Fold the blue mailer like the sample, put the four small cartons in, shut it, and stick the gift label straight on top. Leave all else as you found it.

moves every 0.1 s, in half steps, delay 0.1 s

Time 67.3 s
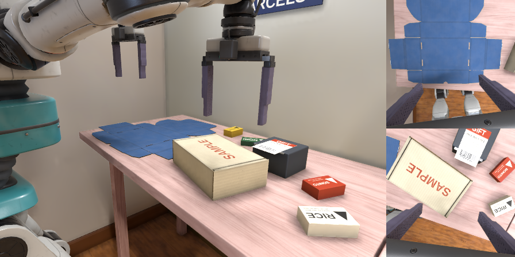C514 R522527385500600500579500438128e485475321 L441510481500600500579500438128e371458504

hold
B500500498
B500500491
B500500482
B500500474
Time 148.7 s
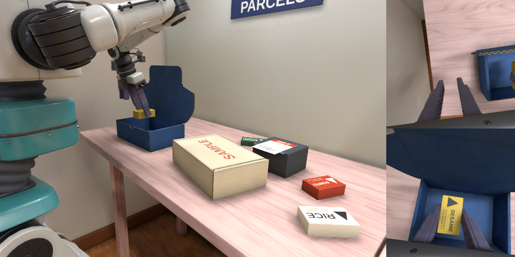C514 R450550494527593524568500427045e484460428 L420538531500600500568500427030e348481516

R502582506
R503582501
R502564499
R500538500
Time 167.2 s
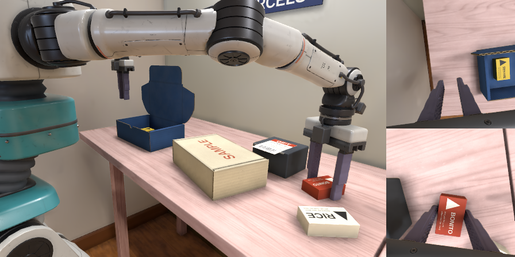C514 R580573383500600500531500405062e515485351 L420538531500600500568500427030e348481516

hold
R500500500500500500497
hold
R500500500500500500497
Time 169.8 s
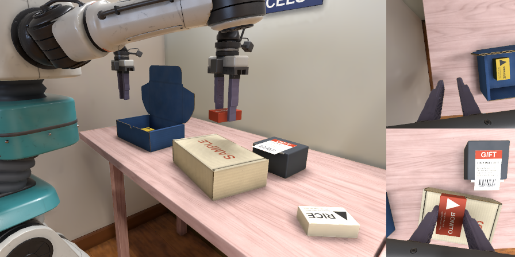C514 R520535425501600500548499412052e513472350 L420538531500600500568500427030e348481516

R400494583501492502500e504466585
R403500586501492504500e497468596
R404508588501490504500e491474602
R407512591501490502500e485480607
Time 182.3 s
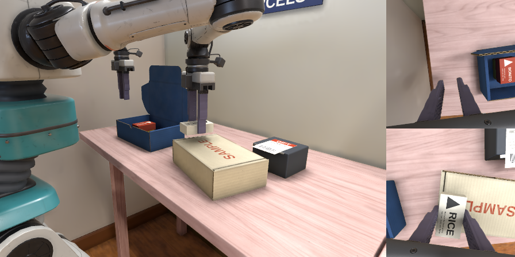C514 R501547431501600499544499410053e515470359 L420538531500600500568500427030e348481516

R424500601503482501500e488472621
R425500603503482501500e477476621
R425498603503482501500e467484618
R424498601503482501500e460492615
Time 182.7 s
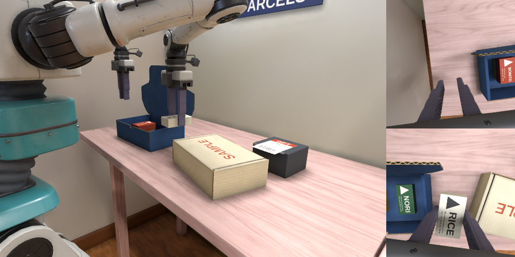C514 R484547453501600499556499417053e512464386 L420538531500600500568500427030e348481516

R425500599503482501500e454500606
R431508592503484501500e452506595
R452532564503490501500
R475554536503494501500
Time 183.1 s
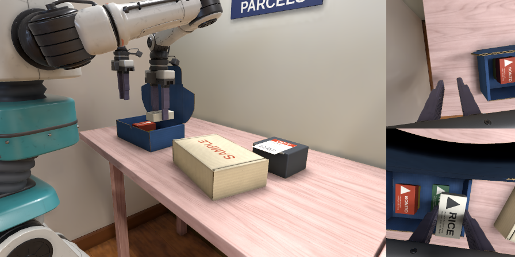C514 R468548474500600499566499425053e502463410 L420538531500600500568500427030e348481516

R491570516
R500574506
R500560500
R500536500
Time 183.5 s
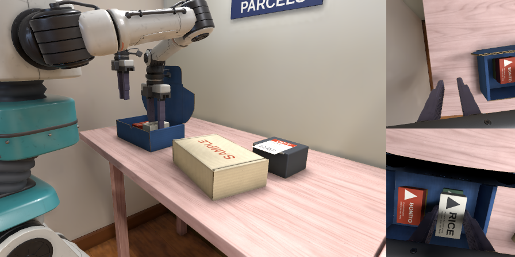C514 R464562478500600500568500427053e500472416 L421538531500600500568500427030e348481516

R500514500
R502504499
hold
hold
R500500500
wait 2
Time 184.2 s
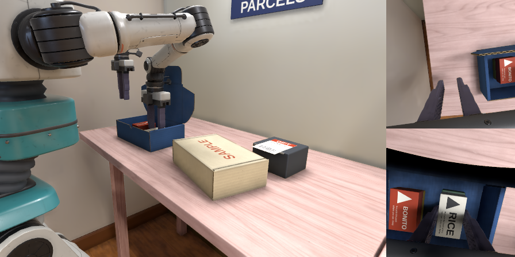C514 R464567478500600500568500427053e500474417 L420538531500600500568500427030e348481516

hold
R500498500
hold
hold
hold
R500500500500500500513
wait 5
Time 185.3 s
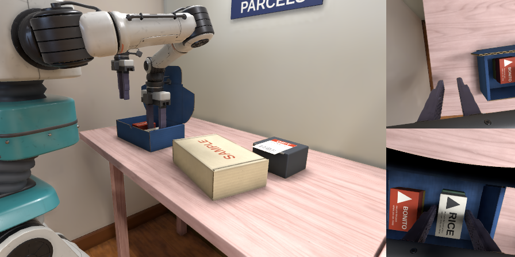C514 R464567478500600500568500427066e500474417 L420538531500600500568500427030e348481516

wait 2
R502466499 L486500480
R502432499 L472500462
R500418500 L466498453
R498426501 L470500456
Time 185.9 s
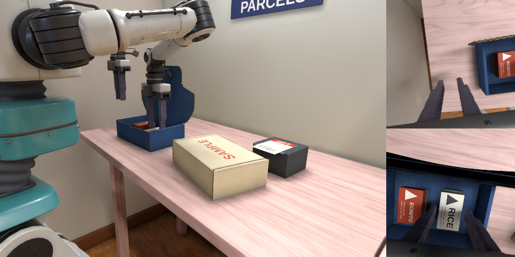C514 R464557478500600500568500427066e501471415 L417538525500600500568500427030e344482516

R498454501e494472496 L483502472
R500484500e496486500
hold
hold
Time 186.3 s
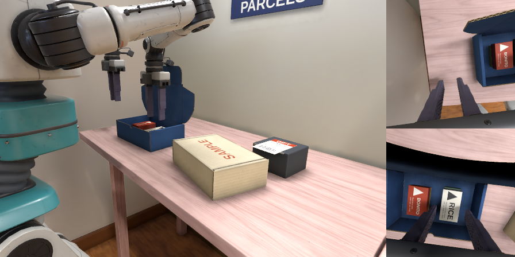C514 R464549478500600500568500427066e500465414 L413538520500600500569500427030e339482516

B499500499
B494500489
B485500472
B476501456
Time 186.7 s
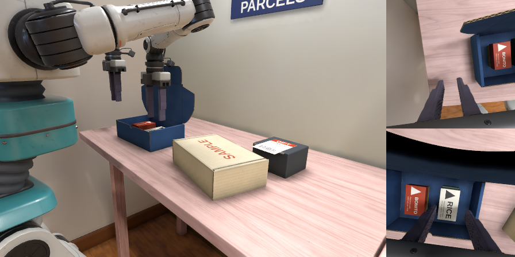C514 R465549477500600500567500426066e500465412 L414538520500600500568500426030e340482516

R500498496 B472501449
L501498497 B473501451
B479501462
L499502503 B489501481
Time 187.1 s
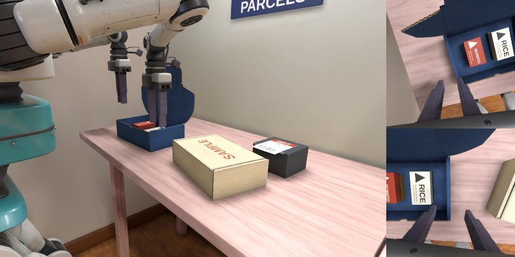C514 R469549452500600500555500416066e494465386 L426538503500600500555500416030e352482512

hold
R500502504
hold
L499498498
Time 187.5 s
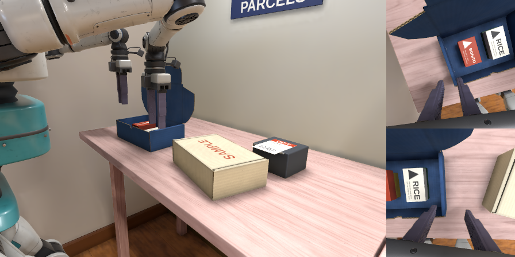C514 R469549450500600500553500415066e492465380 L427538501500600500554500416030e354482511

hold
hold
R541482488509494501460 L484490541496496491470
R580462479520490503460 L469480579493492481500
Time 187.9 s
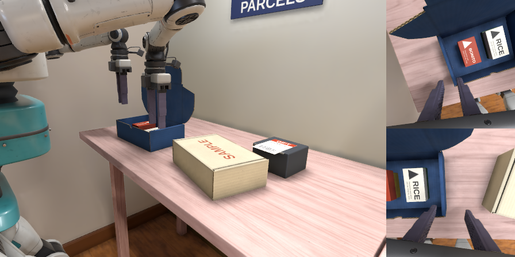C514 R470548450500600501554501416066e492465380 L427538502501600500554499416030e353482511

R594454478525488503460 L463476592491492478500
R591456481522486502500 L469476590491492478500
R586456494522488502460e513506430 L483476586491492478500
R579456509522488502463e507504452 L501478579494492479500
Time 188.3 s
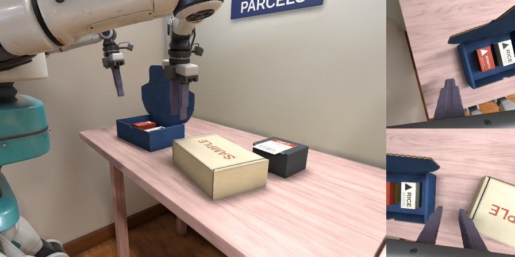C514 R490538445497598518562517423027e499467360 L419533522518598493558484420000e337484512

R569454537522488502500e503506486 L533476567494490479500
R557456563522488502500e500508522 L561476555492490480500
R541466581518490502500e495506547 L584482538493494483500
R524476583513492501500 L585488520497496488500
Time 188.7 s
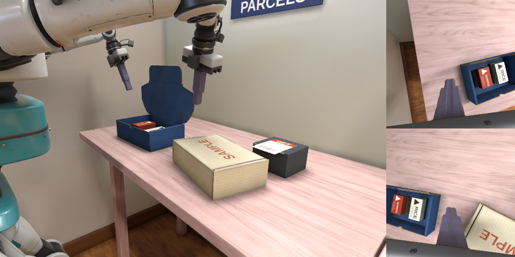C514 R504529455492594534568530433000e499468356 L428528536533594488559470425000e339484512

R510486552 L554492506500496494500
R500496517
L502498499
hold
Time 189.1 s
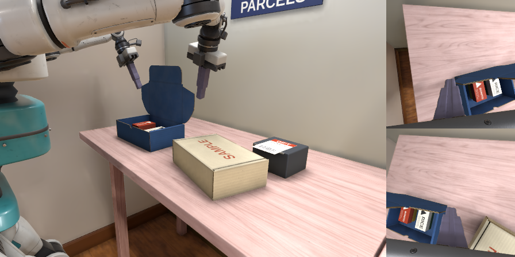C514 R506526465490592538569533436000e498469366 L438526537537592488559467427000e349484512

R500502500 L503502497
R490500506 L511500485
R478500511502502499500 L518500474500502500500
R476500505 L510500472
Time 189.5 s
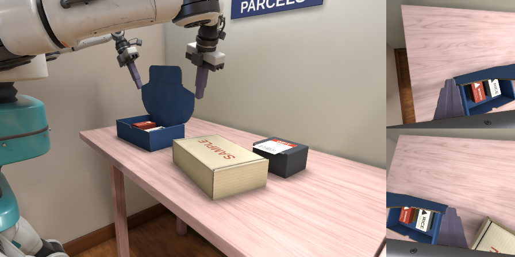C514 R504526466491592538569533436000e498469366 L440526535537592488559467426000e349484512

R479502495 L497502477
R475502491 L492502473e479500502
R468502491 L489504468e473496502
R460502490 L488502459e473502502
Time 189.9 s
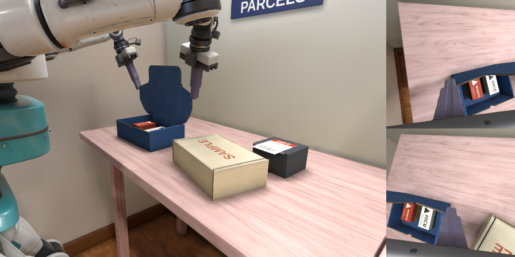C514 R500526464492592539569533435000e498468364 L438526531537592489559468426000e346484512

R450502492 L489502451
R440498500 L498500441
R437498510 L505498438
R439498524e491486525 L517500439
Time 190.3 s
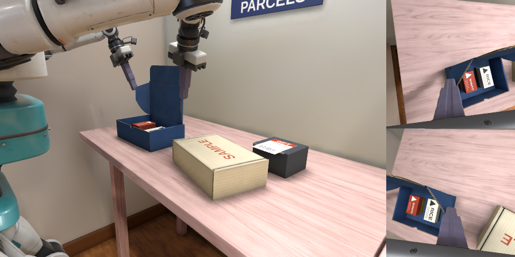C514 R490526462492592539569533435000e499467361 L436526521537592489559467426000e341484512

R446500532e488486535 L527500444
R461500531 L529500458
R476500527 L524500473
R486500529 L526500483
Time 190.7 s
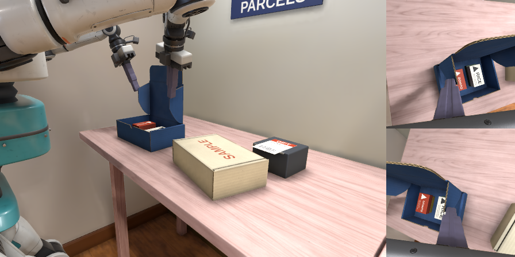C514 R480526468492592538569533436000e496464367 L441526510537592489559467426000e344485512

R492500529 L528500489
R497500519 L519500493
R501500502500500500500 L504500499
R512500476 L477500513e473498502
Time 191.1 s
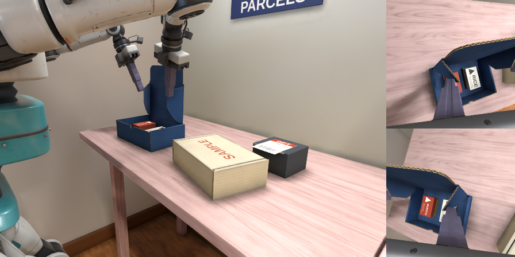C514 R478526473491592538569533436000e495464372 L445526508537592488559467426000e348484512

R524500458 L459500527499500498500e456496503
R538498472503498503500 L476498542497500497500
R549494498507498508500 L503492551493502494500
R556492512507498508500 L515490554491502493500
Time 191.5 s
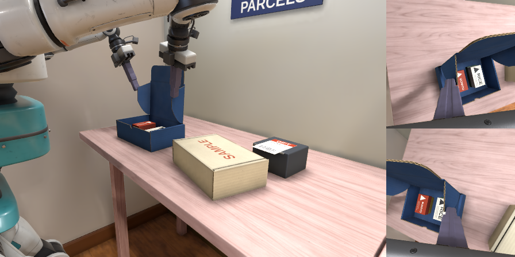C514 R484525467490591540569536437000e497466366 L440525515539591487558464427000e343484512

R552492512507498506500e504510499 L514494551493502492500
R531494507504498505500 L508496531496502495500
hold
hold
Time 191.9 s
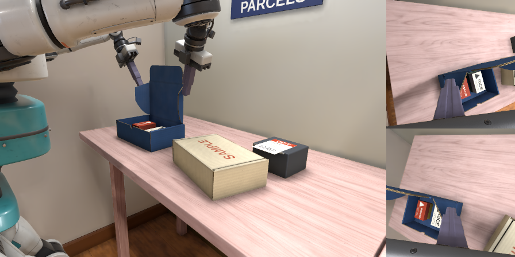C514 R493524469485589543568541439000e498469365 L443524524542589481555458428000e346485512

hold
R502498521 L519500499500498500500
R502498542500498500500 L538500493500496500500
R493502542 L539500489
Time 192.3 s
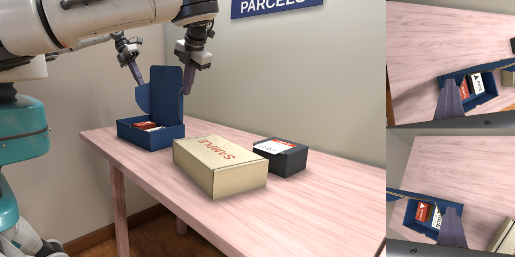C514 R493523472485589544568541440000e498469367 L446524523543589482555458428000e347485512

R484502526 L526500483
R483500511502500499500 L512500480
R483500500 L499500481
R475502486 L485502474
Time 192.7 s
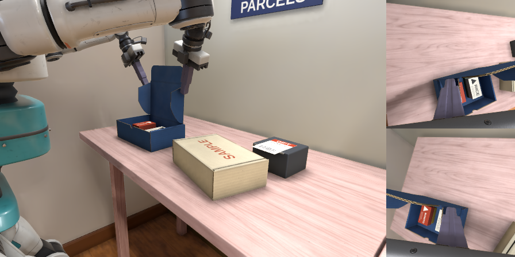C514 R491524476485589543569541440000e496469373 L449524521543589483557459429000e352484511

R464506474 L474506463
R451514464e509492462 L464514452
R444524458 L456524444
R442536456 L454538443
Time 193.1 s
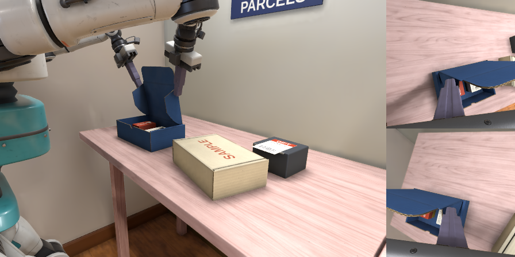C514 R484525470486589544569541440000e498468366 L442525514543589484557459428000e344486512

R444548458 L456548444
R448558462 L462558448
R455564468 L469566454
R462570474e504518490 L474572463e465516494
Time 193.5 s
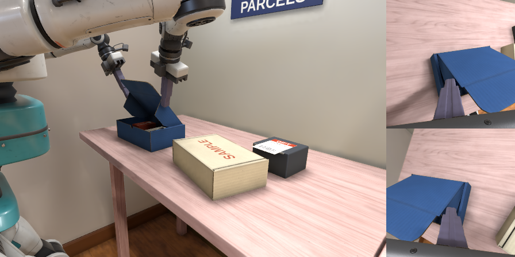C514 R474534460486589544569541440000e500470358 L432534504543589484557459428000e331490512

R468570480 L480572467
R476562488 L488564475
R483550494 L494550481
R487534499 L499536486
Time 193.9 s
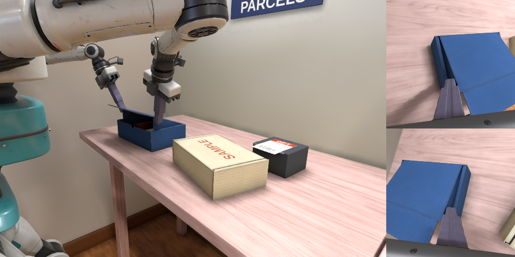C514 R469548455486589544569541440000e501474355 L427548500543589483557459428000e324493510

R495520498 L499522492
R511506485 L487506511
R526492468 L477496533498502501500
R513458469503498507500e499490455 L499486552495506504500
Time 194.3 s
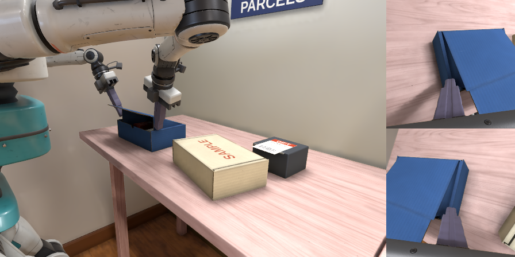C514 R471551453485589544569541440000e501476354 L425551501543589482556459428000e322495510

R490426480505498513500e497478456 L535480561492510507500
R481416486506498515500 L554478567490510508500
R478418487506496515500 L556476566490510508500
R478420487505496513500 L552476561492510507500
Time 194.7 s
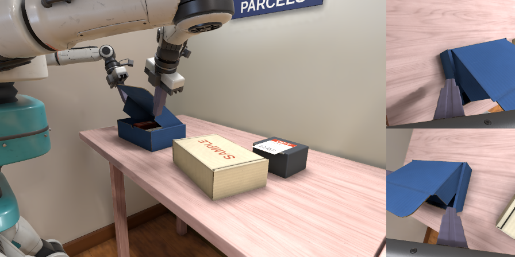C514 R469536448476585547565550443000e501473344 L432547515537589474553457427000e333494511

R480424488505498513500 L549478558492510507500
R486448493504498509500 L533486541495506504500
R497480497 L515494516
R498496501501500502500
